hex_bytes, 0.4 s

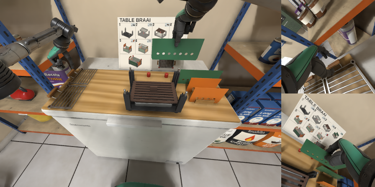R 142 168 444, 2 99 16, 8 -16 98, 0, tips 16 41 123, 24 52 126, 6 52 125, -10 42 56, -22 42 51. L -428 325 535, 4 100 -1, 99 -4 -9, 48, tips 15 -15 124, 24 -78 125, 7 -78 125, -10 -40 66, -21 -39 59. Base. Head 5 36. Camera 400, -1 72 70, 100 2 0

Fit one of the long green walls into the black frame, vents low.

B666577C88168037E6FFE8008008008008008008008008008008008008008008008037FC7FE80080080080B800800800800800800800800800800800800800800800800800800800800
